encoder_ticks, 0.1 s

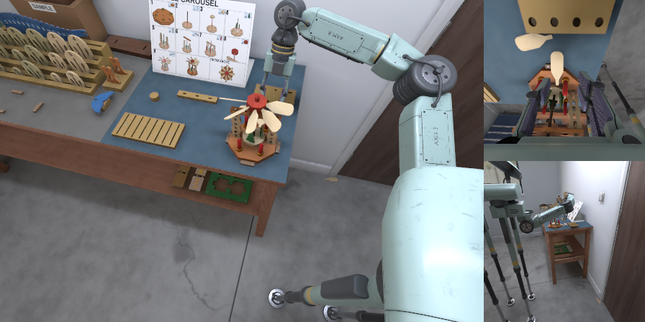R joints 1 109 -89 75 -55 98 77, 621 372 960, -29 4 -96, -1 -100 -4, 49. Torso joints 609. Base. Camera 35 333 1541, 50 12 -86, 23 -97 0
2063,3290,1038,2900,1427,3165,2925,49,609,0,0,2048

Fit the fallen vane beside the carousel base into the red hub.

2011,3260,993,2853,1395,3157,2919,49,609,0,0,2048
